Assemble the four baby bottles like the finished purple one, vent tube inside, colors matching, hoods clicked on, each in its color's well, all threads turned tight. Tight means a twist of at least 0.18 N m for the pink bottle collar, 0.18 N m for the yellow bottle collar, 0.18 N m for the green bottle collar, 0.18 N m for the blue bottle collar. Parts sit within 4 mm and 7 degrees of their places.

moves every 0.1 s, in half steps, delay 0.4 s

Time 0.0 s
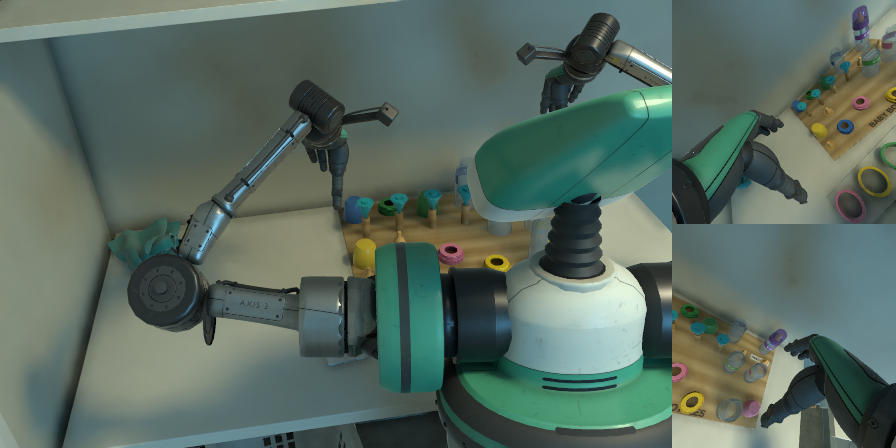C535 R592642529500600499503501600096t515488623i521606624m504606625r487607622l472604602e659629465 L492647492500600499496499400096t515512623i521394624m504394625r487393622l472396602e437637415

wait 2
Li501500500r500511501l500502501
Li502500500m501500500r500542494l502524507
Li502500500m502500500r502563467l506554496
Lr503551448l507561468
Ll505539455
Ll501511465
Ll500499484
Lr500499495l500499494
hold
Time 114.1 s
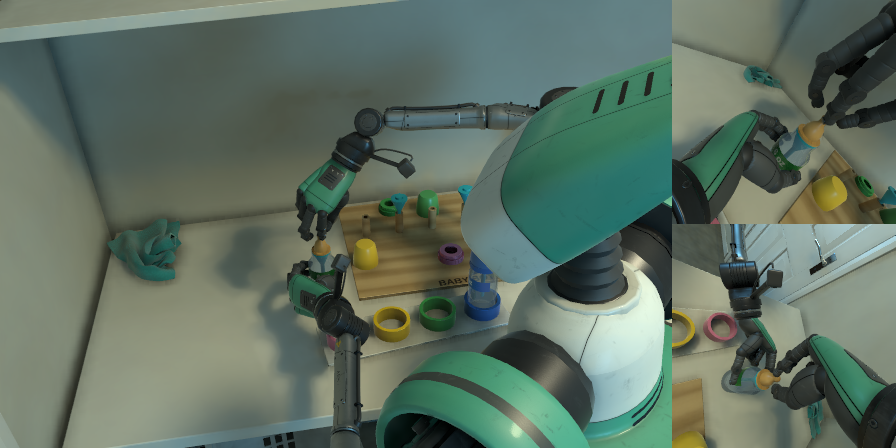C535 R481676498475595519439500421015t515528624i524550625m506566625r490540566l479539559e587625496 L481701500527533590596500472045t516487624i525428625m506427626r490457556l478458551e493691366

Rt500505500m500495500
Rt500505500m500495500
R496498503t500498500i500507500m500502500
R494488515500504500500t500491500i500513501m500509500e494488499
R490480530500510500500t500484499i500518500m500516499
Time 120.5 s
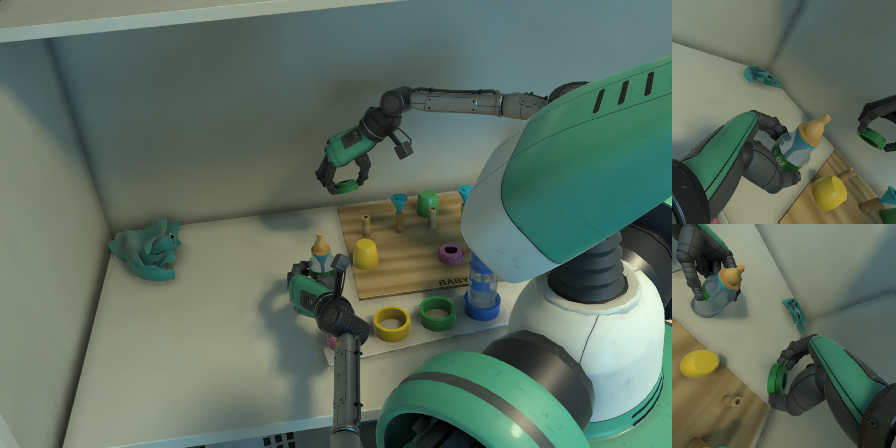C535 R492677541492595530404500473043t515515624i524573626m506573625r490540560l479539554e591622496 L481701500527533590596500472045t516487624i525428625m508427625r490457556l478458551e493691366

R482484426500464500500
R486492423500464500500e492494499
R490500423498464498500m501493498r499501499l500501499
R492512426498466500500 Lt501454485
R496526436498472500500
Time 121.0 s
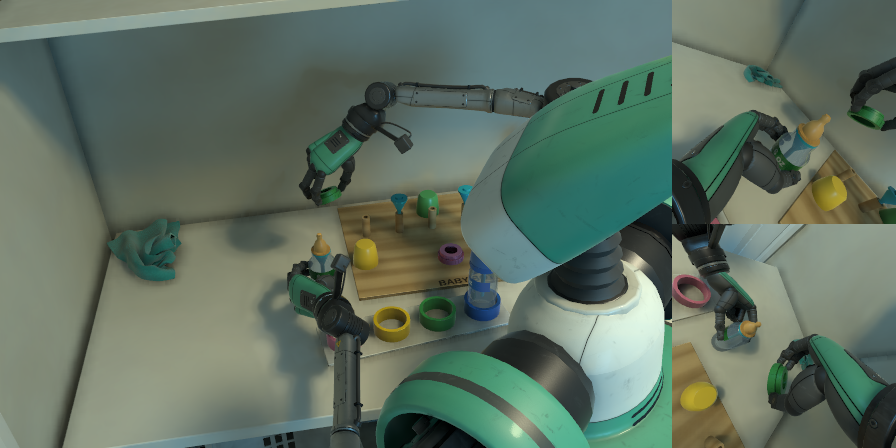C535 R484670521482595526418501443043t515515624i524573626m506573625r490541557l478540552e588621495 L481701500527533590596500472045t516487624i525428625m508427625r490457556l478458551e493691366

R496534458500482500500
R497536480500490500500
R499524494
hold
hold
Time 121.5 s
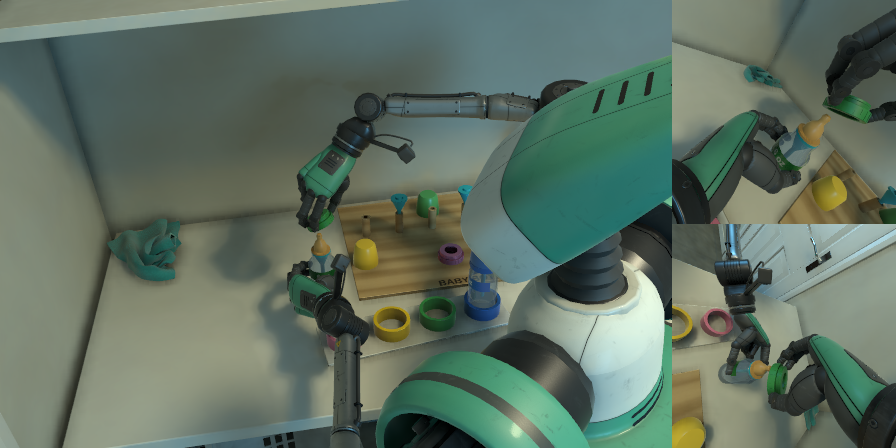C535 R482671501475595519440500420043t515515624i524573626m507573625r490542556l478542551e587622495 L481701500527533590596500472045t516487624i525428625m508427625r490457556l478458551e493691366

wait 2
R500502500503500504500
R502502500506500511500
R504502499508500517500
R504502499508500517500t503519497r500501500
R504502497508500517500e532500500
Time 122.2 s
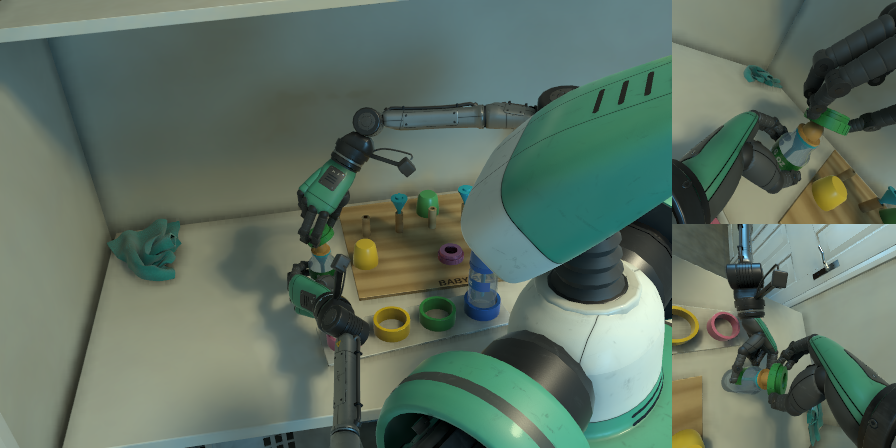C535 R481676498474595518443500418043t515514624i524573626m507573625r490542556l478542551e586624495 L481701500527533590596500472045t516488624i525428625m508427625r490457556l478458551e493691366

R504502499509498519500
R504502499509498519500
R504506499509500519500
R502504500509500519500
R504504499508500517500
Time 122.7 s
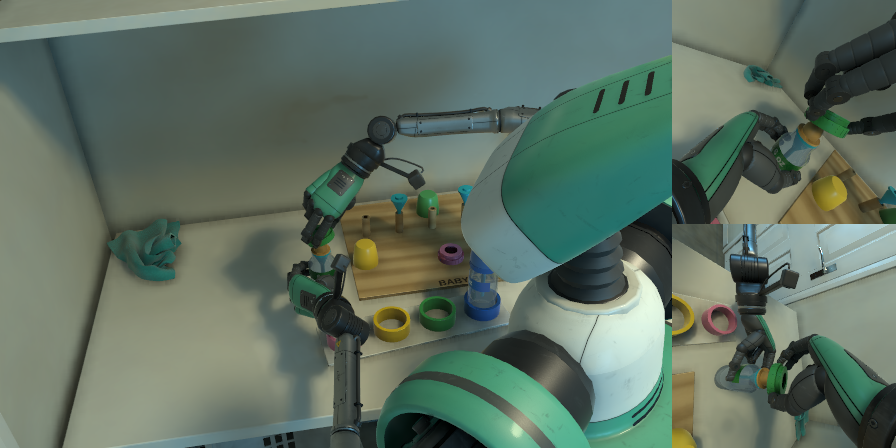C535 R482676498462589524443498418043t516514624i524573626m507573625r490543556l478542551e594625496 L481701500527534590596500472045t516488624i525428625m508427625r490457556l478458551e493691366

R502502500506500515500
R502504500506500511500
R500514500503500508500
R500528500
R500534502
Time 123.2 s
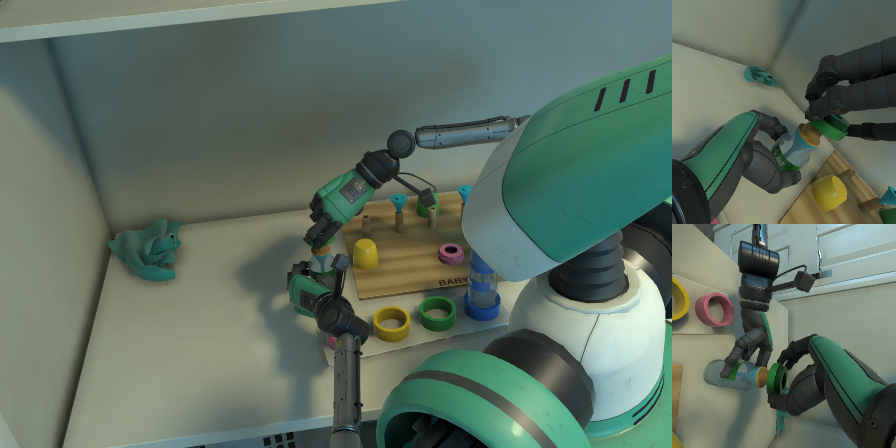C535 R483676498447579531444495417043t516514624i524573626m507573625r490543556l478542551e602628495 L481701500527534590596500472045t516488624i525428625m508427625r490457556l478458551e493691366

R498532502
R498526500
R500524500
hold
R500522502
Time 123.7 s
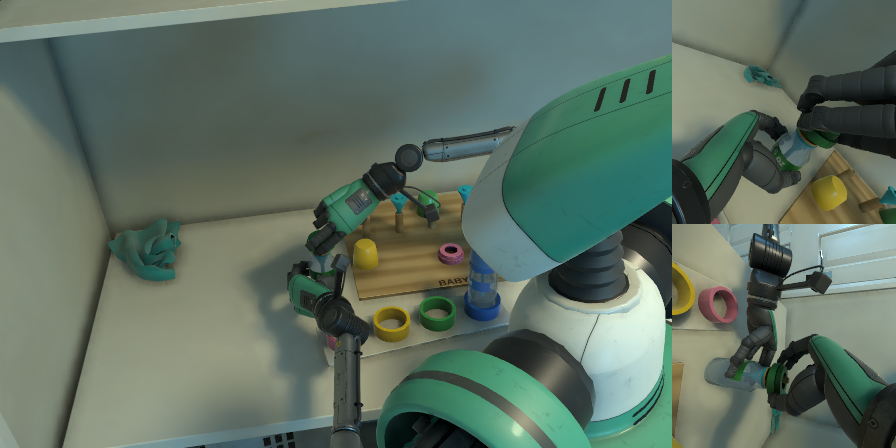C535 R483681498442575533444494417043t516514624i524573626m507573625r490543556l478542551e604631495 L481701500527534590596500472045t516488624i525428625m508427625r490457556l478458551e493691366

Ri498489498m501495500
hold
hold
R502522502
R504518499
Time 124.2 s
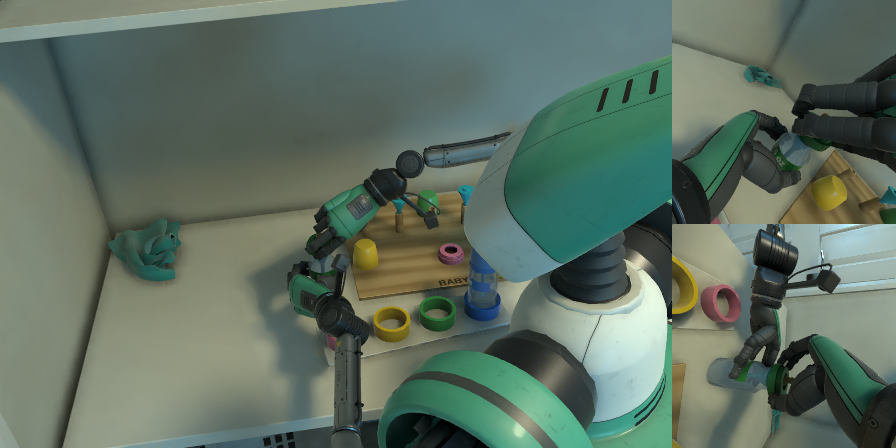C535 R482682498441573534444493417043t515514624i524572626m506573624r490543556l478542551e604632495 L481701500527534590596500472045t516487624i525428625m508427625r490457556l478458551e493690366

R506518499
R506520499
hold
hold
R498506502
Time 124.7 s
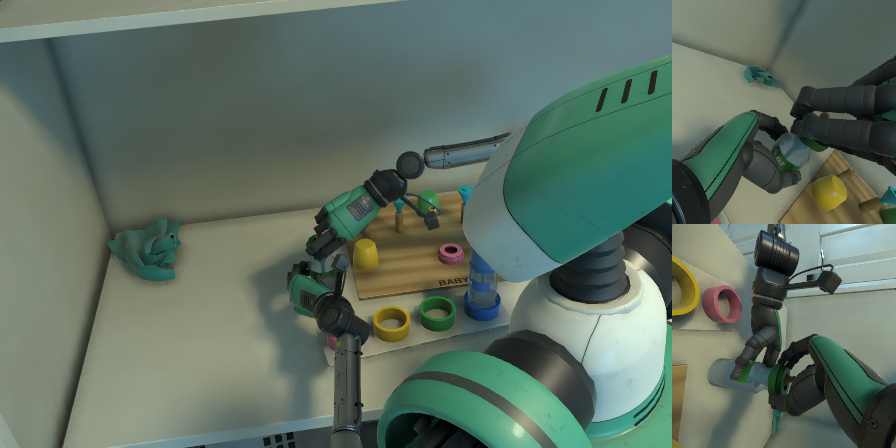C535 R483683497441574533444493417044t514514624i523573626m506573624r490543556l478542551e604632495 L481701500527534590596500472045t516487624i525428625m508427625r490457556l478458551e493691366

Lt502454485
R498506502
R498506502500500498500
hold
hold
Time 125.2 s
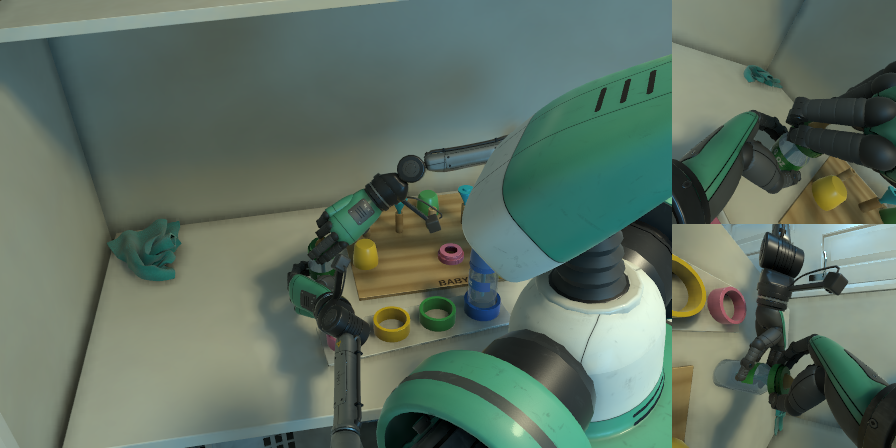C535 R483685497442574533445494417043t514515624i523573626m506573625r490543556l478542551e604632495 L481701500527534590596500472045t516487624i525428625m508427625r490457556l478458551e493691366

hold
R497506504
R495506505
R495506505t503518497i499489497m500493498
R495506505
hold
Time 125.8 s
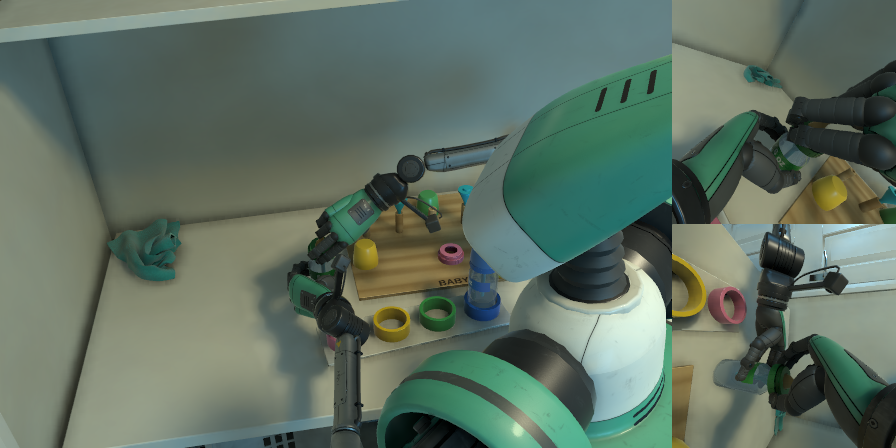C535 R483685497442574534445494417043t514515624i523573626m506573625r490543556l478542551e604632495 L481701500527534590596500472045t516487624i525428625m508427625r490457556l478458551e493691366

R495508505
R497508504
R498508502
hold
hold
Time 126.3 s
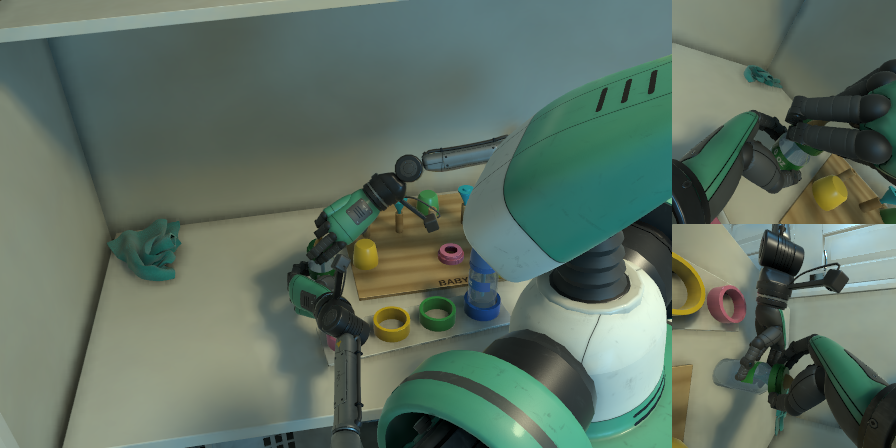C535 R483685497442575533445494417043t516515624i523572625m507573625r490543556l478542551e603633495 L481701500527534590596500472045t517487624i525428625m508427625r490457556l478458551e493690366

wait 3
R498506502t501509499i499495499m500496499
Rt500501500i500499500m500499500
Rt500499500i500501500m500501500
R498504502500500498500t500499500i500502500m500502500
R499504504497500492500t500498500i500502500m500503500e488490504
R497502504492500487500t500497500i500502500m500503500e480486505
R495500505487500480500t500493500i500511500m500511500r500498503l501499503
R495498507484500474500t500496500m500512501r501497504l500499503
R495498505484498470500t500498500i500507500r500500505l501498506
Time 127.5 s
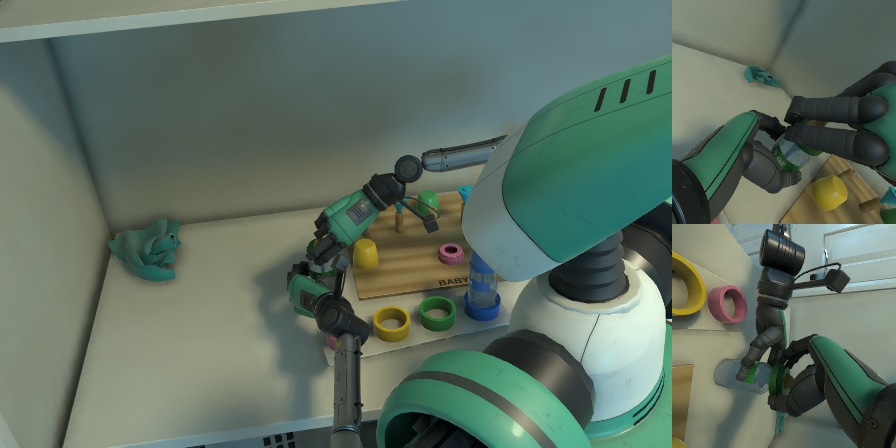C535 R483686497443575533444495417047t515513624i523575625m506575625r490543556l478542551e603633495 L481701500527534590596500472045t517487624i525428625m508427625r490457556l478458551e493691366

R495498505484498470500m500502500r500499504l500499504
R495498505484500470500t500501500m500498500l500500503
R495498505484500470500r500500502l500500502
R495498505482500470500r500500502
R493500505482500470500r500500502e434492491
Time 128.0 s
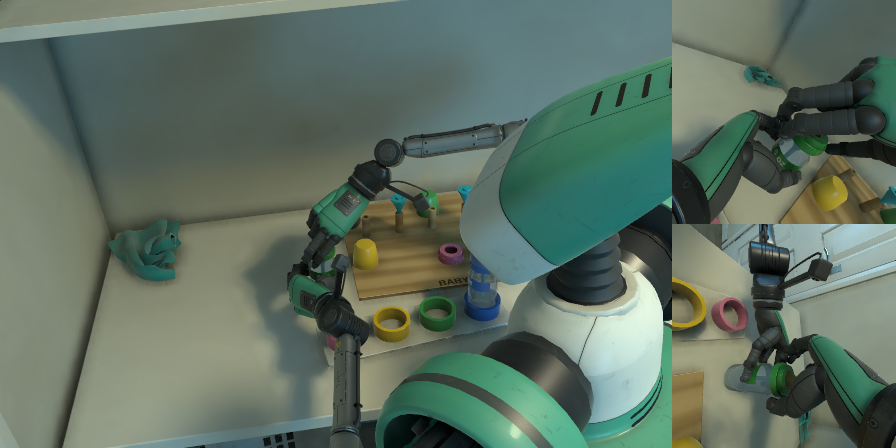C535 R482686498461589522444496417064t515507624i523585625m506588625r490541561l478540555e595629496 L481701500527534590596500472045t517488624i525428625m508427625r490457556l478458551e493692366

R495502505484500470500r500500502l501500501e436490486
R495500505486500474500t500503500i500497500m500497500r500500502l501499502 Lt500454485m498523492
R496502503489500479500t500506500i500495500m500495500
R496502503492500487500m500495500
R498500502497500492500t500505500i500495500m500495500
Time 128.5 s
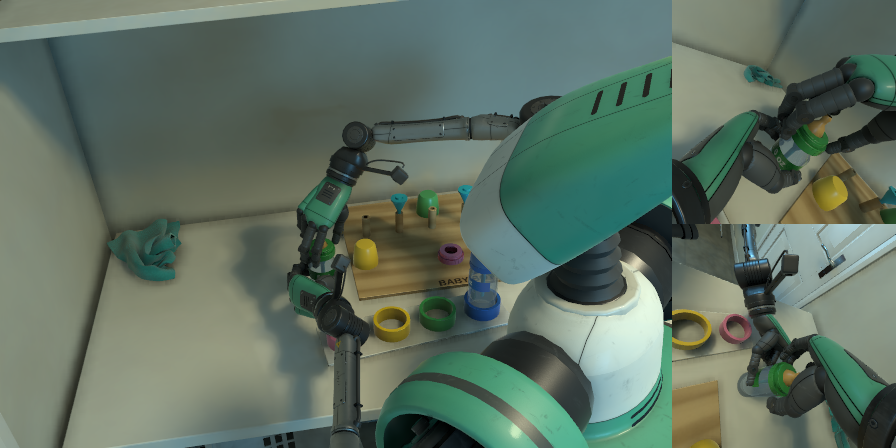C535 R482686498487599507444498417062t515508624i523585625m506585625r490540564l478540558e580628495 L481701500527534590596500472045t517488624i525428625m508427625r490457556l478458551e493691366

Rt500504500i500495500m500495500
Rt500504500i500495500m501500500
Rt500504500i500495500
Rt500499500i500499500m500499500
Rt500505500i500497500m499494499r500500499l500500499
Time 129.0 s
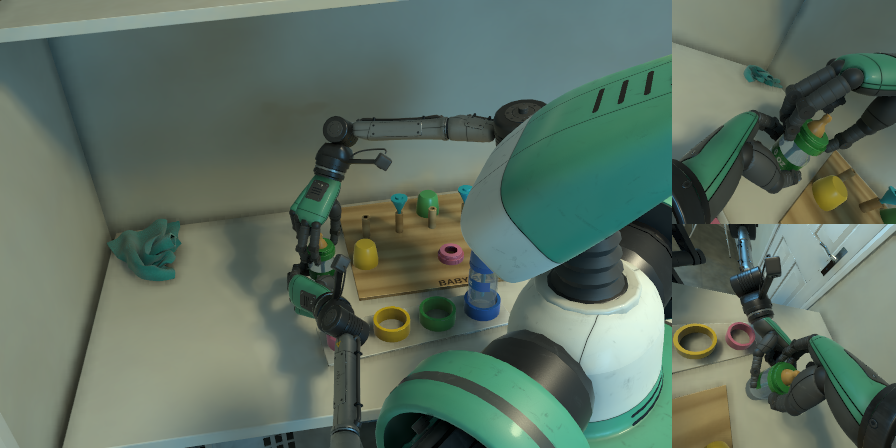C535 R482686499501600500444500417050t515515624i523579625m506580626r490540566l479539560e569627492 L481701500527534590596500472045t517488624i525428625m508427625r490457556l478458551e493691366

Rt501512498i499494499m499491498r500500497l500500497
Rt501518497i499491498m500490497l501500497
R500502502500502500500m500491498r500500497
R498500502500512500500t501517497i499491499m500490498r500500497l501501497
R496500503500528500500
R496500503500552502500r500500497l500500498
R496500501500574502500r500500497l500500498e565474516
R496500503500586502500
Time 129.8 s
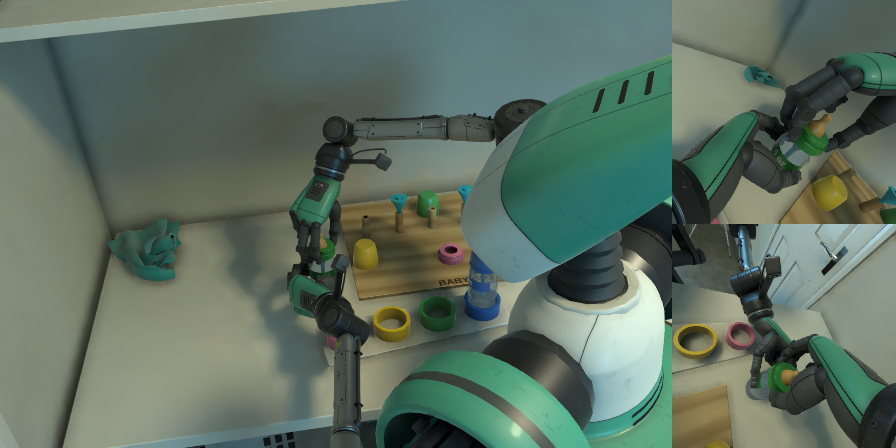C535 R482686499501600500444500417045t515517624i524575625m506579625r490540563l479539557e569627492 L481701500527534590596500472045t517488624i525428625m508427625r490457556l478458551e493691366

R496500503500590502500i499491498r500501497l500501498
R494500503500584502500e530442496
R496500501498574502500
R496500503500568502500r499501499l500501499 Lt499454485
R496500503500568500500e493466491
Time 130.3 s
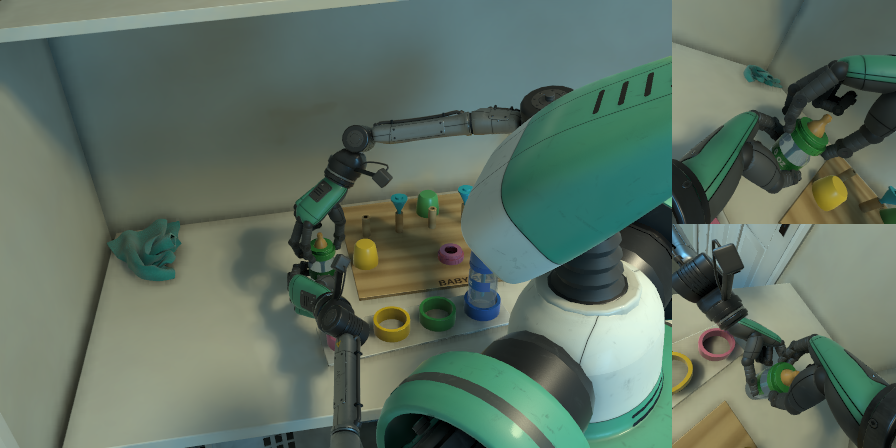C535 R481686498501600500414501449045t516517624i524575626m506579625r490540559l479540554e582623495 L481701500527534590596500472045t517487624i525428625m508427625r490457556l478458551e493691366

R496500503500570500500e492494497
R497500504500572502500t499517497r500502499e488512502
R497500504500582502500
R497500504500596500500
R497500504500602500500
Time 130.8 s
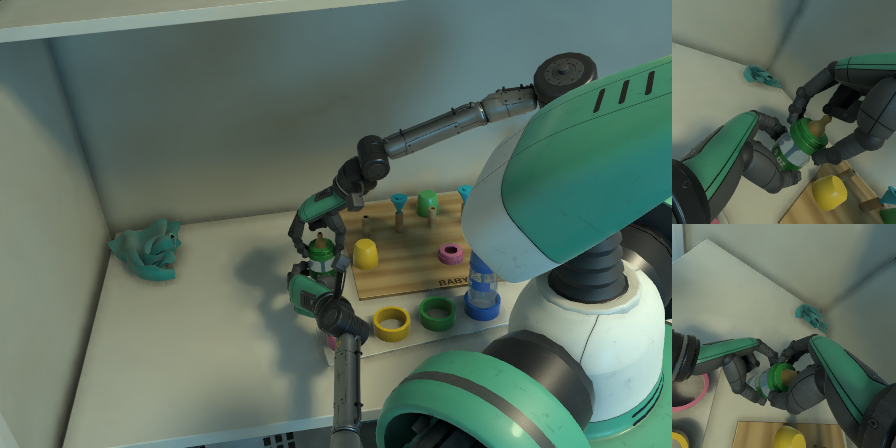C535 R481686498501600500403501523045t516517624i524575625m506578625r490541557l478541552e584609493 L481701500527534590596500471045t517488624i525428625m508427625r490457556l478458551e493691366

R497500504500604502500e420494474
R499500506500604502500
R501500506500604500500e412508463 L498512498498498500500
R503500506500604498500
R503498504502602498500
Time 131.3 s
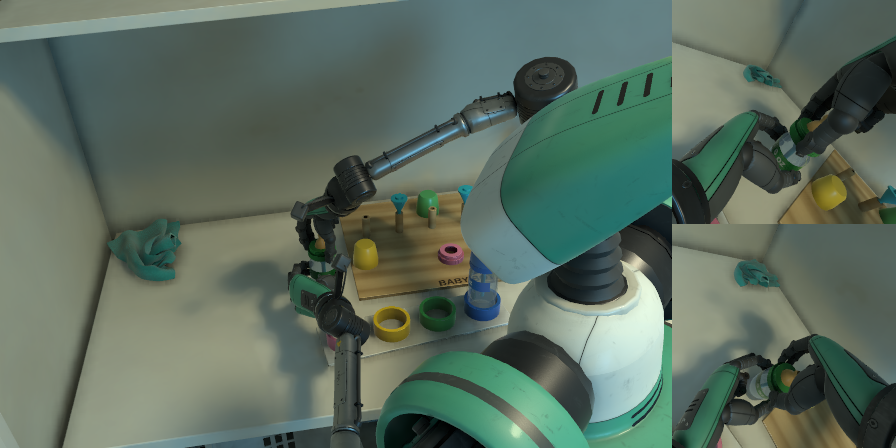C535 R480686499500600499448501585045t515517624i524575625m506578625r490543556l478541551e574610491 L482701500527533590596500471045t516488624i525428625m508427625r490457556l478458551e493691366

R503500504502590498500e434524458
R502500502500570500500
R502498502500542500500
hold
hold
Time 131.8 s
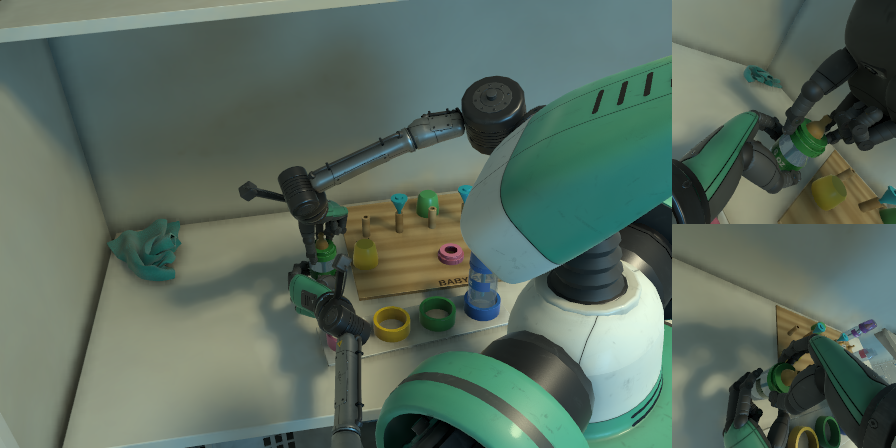C535 R480687500499600500540501592045t515517624i524575625m506578625r490543556l478541551e552614482 L482701500527534590596500472045t516488624i525429625m508427625r490457556l478458551e493691366

R500500502500502500500t500516497i499492499m500491498
R500500502500504500500t500507499i500497499m500496499
Rt500499500i500501500m500501500
R502500502500496500500t500499500
R502498502500482500500t500499500i500502500m500502500e511482507
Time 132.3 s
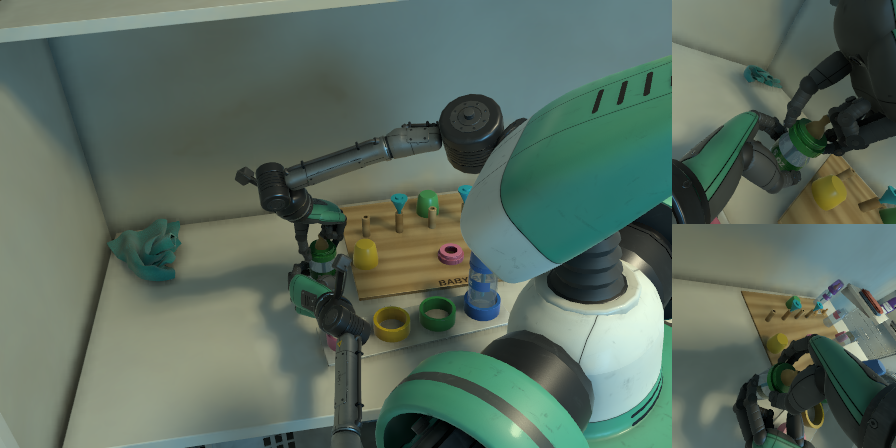C535 R480687500499600500569500573045t515517624i524575625m506578625r490543556l478541551e545617477 L482701500527534590596500472045t516488624i525429625m508427625r490457556l478458551e493691366

R500500502500464500500t499499500i500502500m500502500
R498500500500440500500t499497500i500504500m500504500
R498500500500418498500t499494500i500506500m500504500r500498504l500499502
R498498498502402500500m500502500r500499503l500498505e570468539
R497500496500394500500t499498500r500498507l500499504
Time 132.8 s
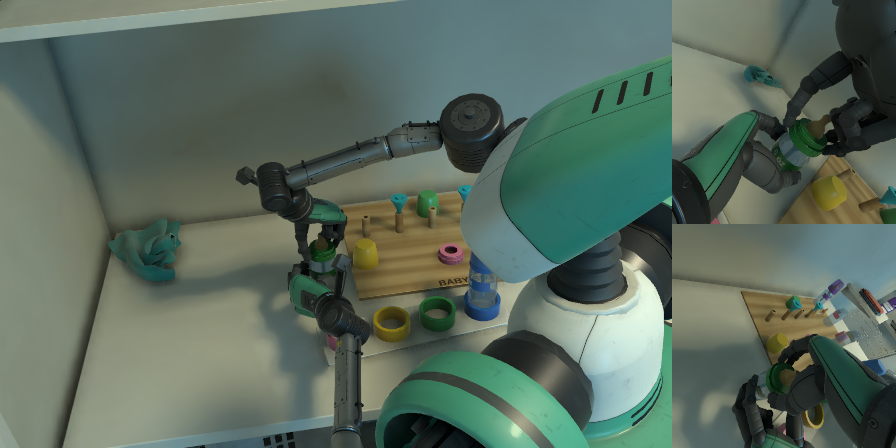C535 R480687500499600500567500574049t516514624i524577625m507580625r490543556l478541551e546616477 L481701500527534590596500472045t516488624i524429625m508427625r490457556l478458551e493691366

R499500496500390500500r500500504e588480537
R500502498500390500500t500501500r500500504l501500502
R500502498500390500500r500500502
R500500498500392500500r500500502e578514524
R502500498498404500500r500500502l500500502
